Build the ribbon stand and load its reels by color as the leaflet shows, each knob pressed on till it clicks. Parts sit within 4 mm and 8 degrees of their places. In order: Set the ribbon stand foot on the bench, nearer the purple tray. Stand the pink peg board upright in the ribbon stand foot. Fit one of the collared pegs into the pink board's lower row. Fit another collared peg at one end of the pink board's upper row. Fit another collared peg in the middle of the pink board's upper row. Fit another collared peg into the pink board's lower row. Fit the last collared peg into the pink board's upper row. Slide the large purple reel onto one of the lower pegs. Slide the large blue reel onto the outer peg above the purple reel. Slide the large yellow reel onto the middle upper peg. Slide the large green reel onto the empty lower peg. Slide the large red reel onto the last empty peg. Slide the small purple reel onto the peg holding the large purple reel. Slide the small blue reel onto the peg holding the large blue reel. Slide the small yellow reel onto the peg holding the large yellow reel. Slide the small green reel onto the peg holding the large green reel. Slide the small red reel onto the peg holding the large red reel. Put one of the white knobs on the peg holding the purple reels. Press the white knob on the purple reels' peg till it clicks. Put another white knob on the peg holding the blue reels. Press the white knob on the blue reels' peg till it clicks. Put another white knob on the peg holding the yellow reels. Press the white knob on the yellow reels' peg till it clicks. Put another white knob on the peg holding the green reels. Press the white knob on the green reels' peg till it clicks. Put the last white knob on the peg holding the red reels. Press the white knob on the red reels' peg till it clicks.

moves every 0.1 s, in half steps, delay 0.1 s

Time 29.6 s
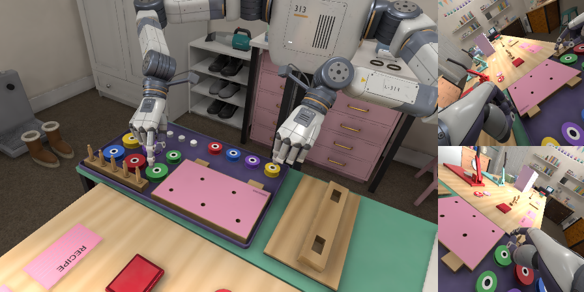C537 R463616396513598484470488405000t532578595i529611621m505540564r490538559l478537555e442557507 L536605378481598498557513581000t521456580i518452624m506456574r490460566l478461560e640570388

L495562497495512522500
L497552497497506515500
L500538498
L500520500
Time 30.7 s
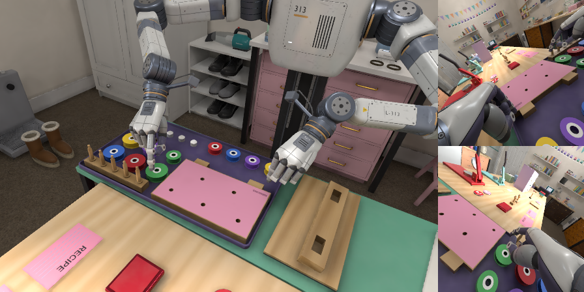C537 R463618396513598483470488405000t532578595i529611621m505540564r490538559l478537555e443558506 L534618377468595496560523577000t521456580i518452624m506456574r490460566l478461560e648580393

L494530491496498501500
L497536495
L498530499
L498524500
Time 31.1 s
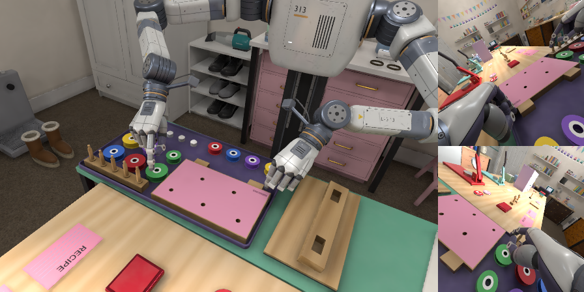C537 R463618396513598483470488405000t532578595i529611621m505540564r490538559l478537555e442558506 L534623376468595495559525577000t521456580i518452624m506456574r490460566l478461560e648582394

L495520503
L489512507
L483504508
L481500508i500502499e483500496
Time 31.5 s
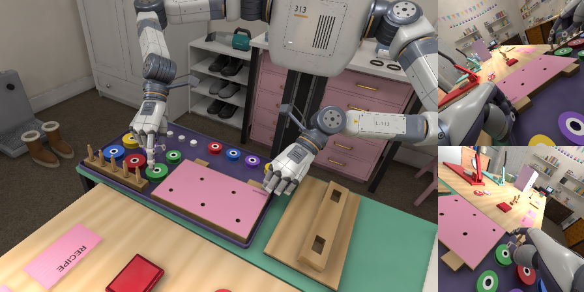C537 R463618396513598483470488405000t532578595i529611621m505540564r490538559l478537555e443558506 L532627377468594494559525577000t521456580i518453624m506456574r490460566l478461560e646585395

L481498508
L483494508
L486488509
L492474502
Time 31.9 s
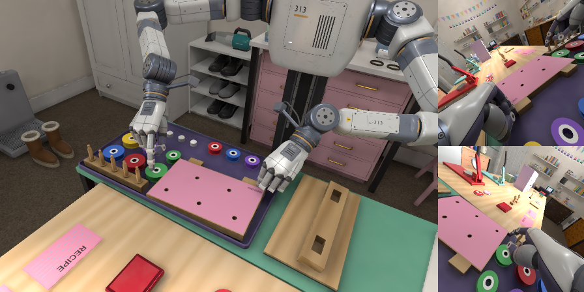C537 R463618396513598483470488405000t532578595i529611621m505540564r490538559l478537555e443558506 L529626379468594494559525577000t521456580i518455623m506456574r490460566l478461560e643585394

L496462491i499498501
L491464463
L485476436e488470484
L480486414i500499501e480470484
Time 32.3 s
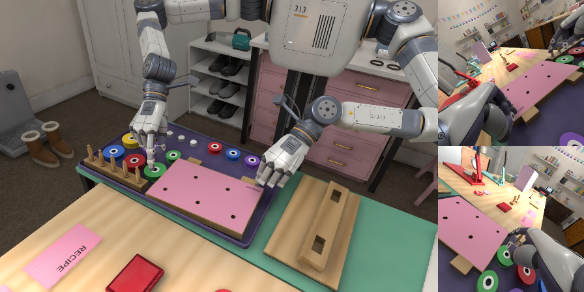C537 R463618396513598483470488405000t532578595i529611621m505540564r490538559l478537555e442558506 L527620374468594494559525577000t521456580i517453624m506456574r490460566l478462560e641582393

L476492407e474474486
L475496411e471480488
L479494417e469480489
L483496436e473484492
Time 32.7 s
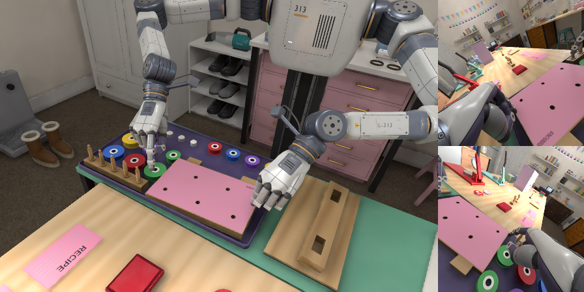C537 R463618396513598483470488405000t532578595i529611621m505540564r490538559l478537555e443557506 L522618356468595495559524577000t521456580i518453624m506456574r490460566l478461560e636577389

L490498455
L495498479
hold
hold
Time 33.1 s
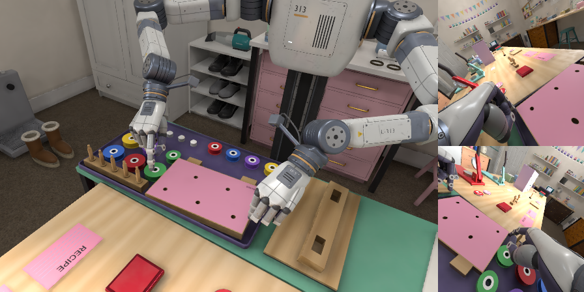C537 R463618396513598483470488405000t532578595i529611621m505540564r490538559l478537555e443557506 L520617348468595495559525577000t521456580i518454624m506456574r490460566l478461560e632574388

hold
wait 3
R492516494500494500500 L503516505500494502500
R485534487500490500500 L509530510500490502500
R485542487500492500500 L506536509500492502500
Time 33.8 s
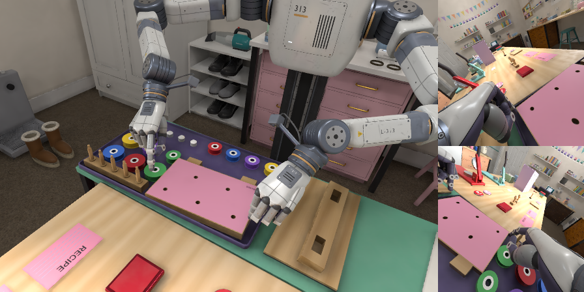C537 R462619396513598483471488405000t532578595i529611621m505540564r490538559l478537555e443558506 L520618348467594494558525577000t521456580i518454624m506456574r490460566l478461560e632575388

R489536490500496500500 L502530501500496500500
R495532497500498500500 L500528502
R500526500 L500524502
R504520499 L495516503
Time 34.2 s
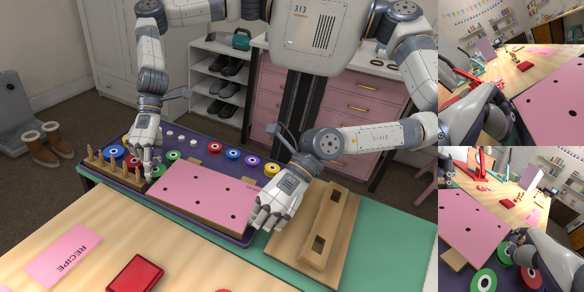C537 R460627394514598484475488404000t532578595i529611621m505540564r490538559l478537555e443560503 L521625349467594493555525580000t521456580i518454624m506456574r490460566l478461560e632580390

R507516496 L489508505
R511508493 L485502508
R513500493i500499500 L485498508
R513488495 L488486509500500502500
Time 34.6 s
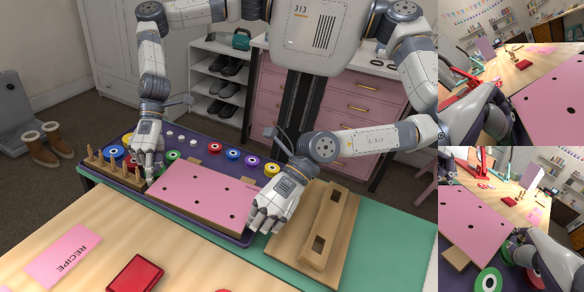C537 R461630393514598484475488404000t532578595i527610621m505540564r490538559l478537555e444562502 L520627350467594493555525580000t521456580i518454624m506456574r490460566l478461560e631581391

R512478497i503500500 L492474508i499497501
R512466499498496499500i506500500 L494460508501502504500e504480491
R513458501497496497500i507501500e495478505 L496454509i499497501
R513452503i508502500 L499448513501502504500
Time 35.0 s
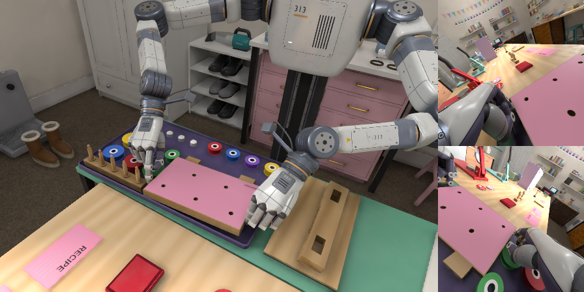C537 R461627393514598484474488404000t532578595i523607622m505540564r490538559l478537555e444561503 L519623350467594493554525580000t521456580i517453624m506456574r490460566l478461560e631580390

R515448505i509502499 L499444515
R517442510497494497500i510504498 L502438518503500505500
R520436516497494495500 L503434524
R523436521497494495500i510505498 L507434531501502506500
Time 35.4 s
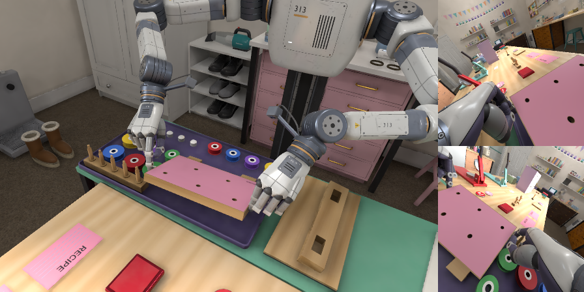C537 R462617395515597483473488404000t532578595i524606622m505540564r490538559l478537555e442557506 L521613352466594494554525581000t521456580i517452625m506456574r490460566l478461560e633575389

R526436525 L510436535501502506500e521474493
R531444528497494497500i510505498 L513444538503502505500
R532446530497494495500i510505498 L513448540503502505500
R533456535497494495500i511505498 L514456544503502505500
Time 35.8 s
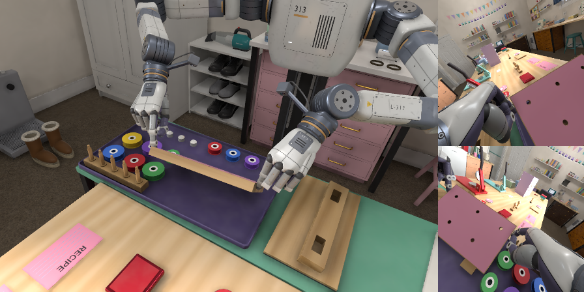C537 R465605400517597482473487405000t532578595i525609622m505540564r490538559l478537555e441553512 L524602357463593494553526581000t521456580i517452625m506456574r490460566l478461560e638571388

R533462535497494495500 L515464546501504506500
R535470535i512502498 L512470544501504506500i500499500
R534478531i512503498 L511478540503502505500
R531484528497492497500i513503498 L509484537
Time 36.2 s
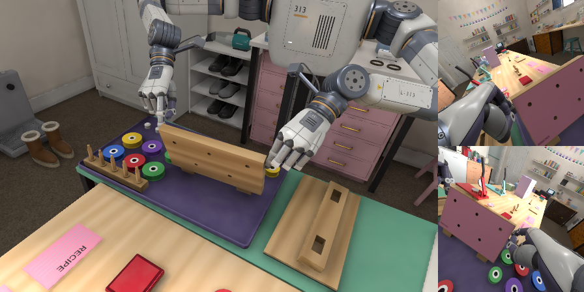C537 R470598408520596480472487405000t532578595i525612621m505540564r490538559l478537555e441551520 L529594365461592495552527581000t521456580i517453624m506456574r490460566l478461560e643570388

R528488524i513501498 L508488533i499496501
R528490522497492497500 L507490531501502504500i499495502
R527494520i514499499 L505492530i499495502
R523500511i514501498 L501498522i499496501
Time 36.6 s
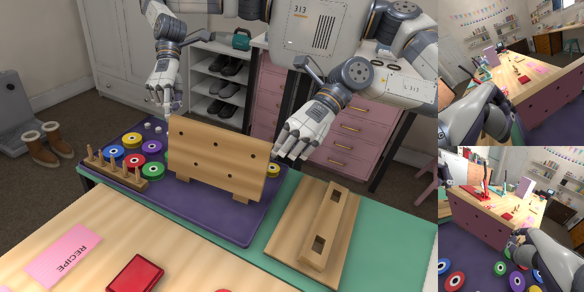C537 R473596413522595480471486405000t532578595i526611621m505540564r490538559l478537555e442550525 L532593370460591496552526582000t521456580i517451625m506456574r490460566l478461560e647570389

R517506504i515501498 L495502515501504504500i500501500
R514508499498492499500i515502498 L492508510i500502499
R514508497 L490508511i500501500e498502500
R516508496i514501498 Le496500499
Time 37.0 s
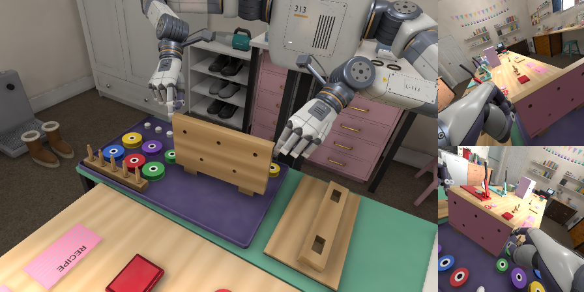C537 R474597415522595479471486405000t532578595i528610621m505540564r490538559l478537555e442550527 L533593372459591496551527581000t521456580i517451625m506456574r490460566l478461560e648571389

Ri514500498 L490508509
Li500499500
Ri514499499 Li500499500
R516502496 L492504508i500500501
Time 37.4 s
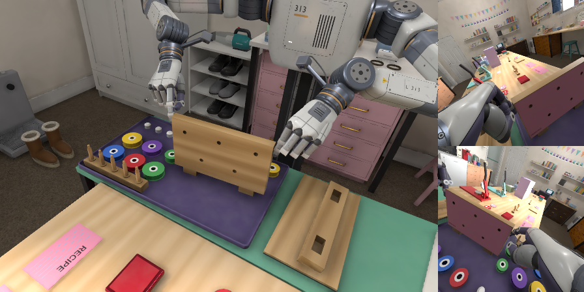C537 R474597416522595478470485406000t532578595i529612620m505540564r490538559l478537555e442550527 L533594372458591496552527581000t521456580i517454624m506456574r490460566l478461560e649570389

R508500500 L497502505
R501500504i513497500 L504500501i500499501
R495498505i511497500 L512500497i499496501
R491496506i509498500 L517498494
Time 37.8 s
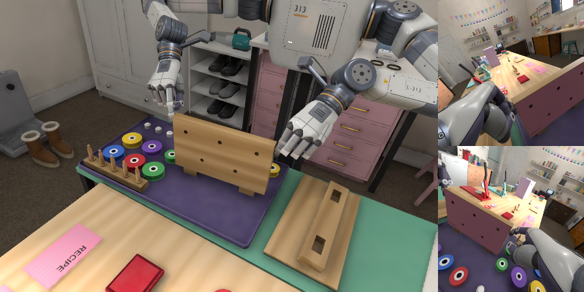C537 R473597416523595479471486405000t532578595i534610621m505540564r490538559l478537555e442550528 L534594372458591497552527581000t521456580i518455624m506456574r490460566l478461560e650570390

R487494507i505500500 L519498492i499496501
R485496506i501500500 L515496492i500499500
R489500505i492501501 L509498496i500502500
Ri489502500 Li500503499
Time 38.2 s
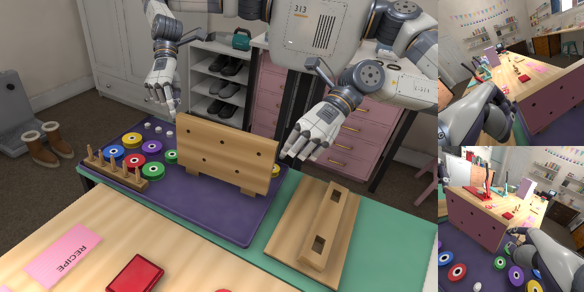C537 R471597417523595479474486405000t532578595i542609621m505540564r490538559l478537555e442550531 L537594371458591497552527581000t521456580i517451624m506456574r490460566l478461560e653570391

Ri491501500
Ri493500500 Li500499500
Li500498501
Lt499500508i499490503m500500504
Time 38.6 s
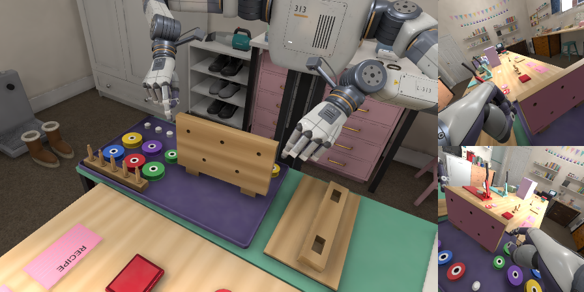C537 R470597418523595479474486404000t532578595i531610621m505540564r490538559l478537555e442550531 L537593371458591497552527581000t521456580i518454624m506456574r490460566l478461560e654569391

Lt498508529i500472505m499495522
Lt495532543i502459503m499472544
Lt495551535i503455500m500448545l501500500
Lt496546516i506465495m501447528
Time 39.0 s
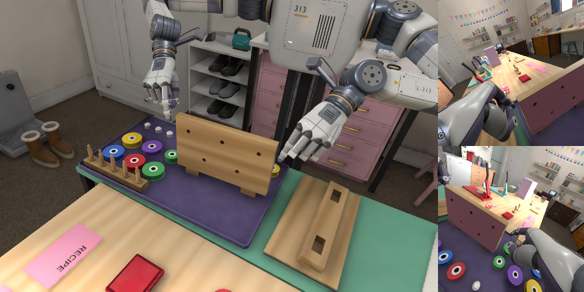C537 R470597418523595480474486404000t532578595i529610621m505540564r490538559l478537555e442550531 L537593371458591497552527581007t519463608i517430629m505452597r490460566l478461560e654569391

Lt498530500m501466509
Li504489497m501482500
hold
hold
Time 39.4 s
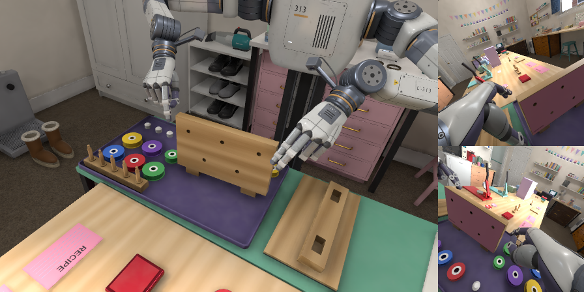C537 R470597418523595480475486404000t532578595i529610621m505540564r490538559l478537555e442550531 L537593371458591497552527581096t515510623i523399626m506399626r490460566l478462560e654569391

hold
hold
Rt500493508i499499501m500499504
Rt497473523i498498502m500499522r500500501
Rt490438531i496497502m500526552r500501503l500501501
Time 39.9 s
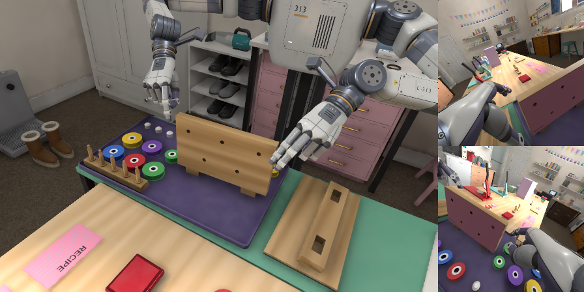C537 R470597418523595480475486404000t533575599i528610622m505539566r490538559l478537555e442550531 L537593371458591497552527581096t515512623i524394624m506394625r490460566l478462560e654569391

Rt487427522i496496502m500559555r500500503l501501503
Rt486439508m501559537r500502505
Rt490462497m501541511l501500502
Rt495481496m501520500l500500501
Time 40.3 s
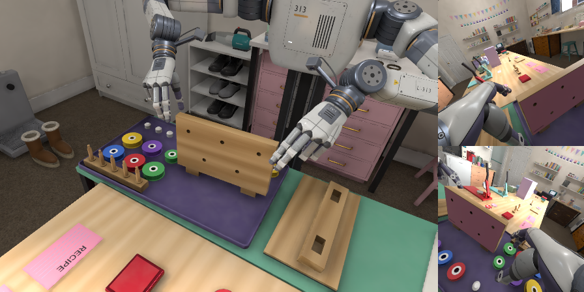C537 R470597418523595480475486404084t519500626i524606624m506593625r490539563l479538557e442550531 L537593371458591497552527581096t515512623i524394624m506394625r490460566l478462560e654569391

Rr500501502l500500501
Rm500506500l500501501
hold
Rl500501501
hold
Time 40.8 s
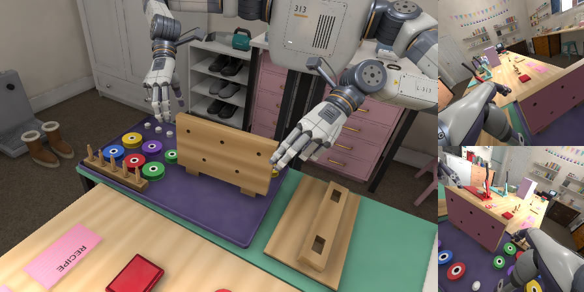C537 R470597418523595480475486404096t516488623i524606624m506607625r490540566l478539559e442550531 L537593371458591497552527581096t515512623i524394624m506394625r490460566l478462560e654569391

R496498501t499511502i500492502m500494500 L500496500t500490501i500505501m500506500
R479490507t499517501i500484501m500488500 L500478500501498498500t500483501i500512501m500512500
R456480512502502501500i500485501m500488500 L498456500503496495500i500514501m500512500
R426478507505506505500t500511500i500489500m500488500 L487434505504496491500t500487500i500512500m500512500e466456479
R404484494510510508500t500513500i500489500m500488500 L472424511507494486500t500486500i500511500m500512500
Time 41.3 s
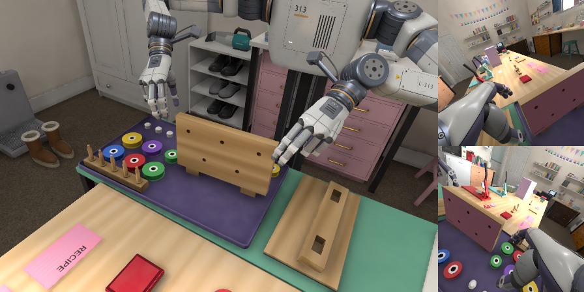C537 R466595419523595480474486404076t515502624i524591626m506596625r490540566l478539559e443549533 L538589371459591498552525582077t515497624i524406626m506404625r490460566l478462560e652567390

R397494473513514511500t500514500i500489500m500488500e492492465 L443446521509492484500t500491500i500511500m500512500
R397504456515516513500t500506500i500489500m500488500e490492441 L417478534510490483500t500493500i500511500m500512500
R398508448516516515500t500503500i500495500m500490500 L401498542510490481500t500496500i500506500m500506500
R399510447516518515500t500502500i500496500m500495500 L401500542510490481500i500505500m500505500
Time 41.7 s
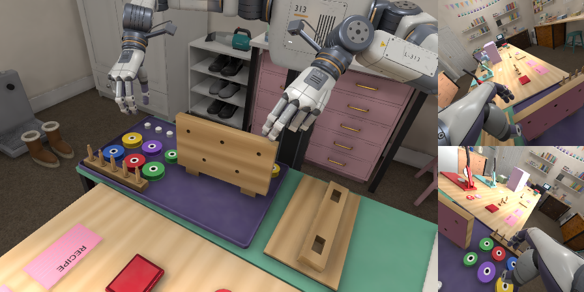C537 R445593415514598486466492406050t515516624i524579626m506582625r490540566l478539559e442547527 L527578375469595501549515586052t515486624i524419626m506418625r490460566l478462560e635559384

R404508450516518515500m500496500 L409498540509490484500t500497500i500504500m500504500
R411506455514516515500t500499500m500499500 L418498536507492486500t501494499i500505499m500504499r500500499l500499499e391472515
R432506464511512514500t501506499i500496499m500495499r500500499l501500499e503494442 L438500527506494488500t500499500i500501500m500502500r499500500l500499500
R455506475508508508500t500502500i500500499m500499500r499500500l501500500 L460498515503496493500t501491499i499505499m500505499r500500499l501499499
